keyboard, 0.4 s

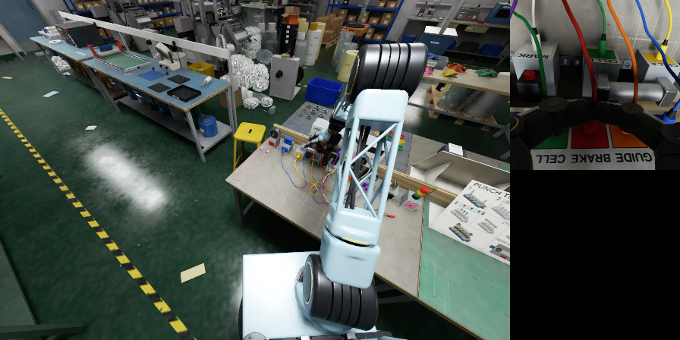R 424 716 787, 6 97 25, -85 -8 53, 0, tips 0 -15 158, 30 102 173, 0 8 160, -30 101 173. Base. Camera 901, 0 76 65, 100 0 0

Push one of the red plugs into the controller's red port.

> a3 s5 z16 thumb 0 -12 4 index 0 19 -14 middle 0 19 6 ring 0 19 -14
